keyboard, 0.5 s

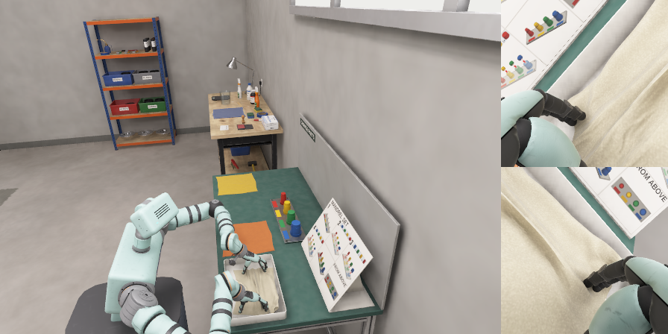R -41 1117 935, 1 100 0, 99 -1 11, 81, tips 13 -11 103, 18 86 105, 4 92 104. L -32 1117 1147, 2 100 0, -99 2 -12, 81, tips 14 12 103, 18 -87 105, 3 -92 105. Base. Camera 1131, -2 45 89, 100 4 0

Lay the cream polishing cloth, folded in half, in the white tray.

R> x35 thumb 1 26 2 index 0 -22 1 middle 0 -13 1 L> a4 s1 x19 thumb 0 -7 2 index 0 5 0 middle 0 2 0
